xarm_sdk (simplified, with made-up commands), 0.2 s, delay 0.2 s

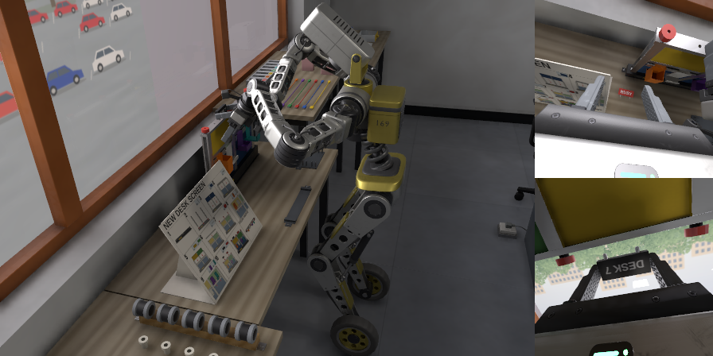R 534 119 359, 97 1 -23, -1 100 0, 79. L 430 300 356, 56 1 -83, 2 -100 0, 62. Base. Camera -246 1697 1055, 31 -81 -50, -94 -34 -4
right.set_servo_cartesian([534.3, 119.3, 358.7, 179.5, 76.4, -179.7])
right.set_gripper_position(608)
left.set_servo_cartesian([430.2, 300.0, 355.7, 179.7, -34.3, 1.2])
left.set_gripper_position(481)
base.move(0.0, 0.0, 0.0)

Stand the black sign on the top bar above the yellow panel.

right.set_servo_cartesian([551.9, 128.1, 350.3, 180.0, 80.0, -178.9])
right.set_gripper_position(532)
left.set_servo_cartesian([429.9, 299.5, 355.3, 179.7, -34.3, 1.2])
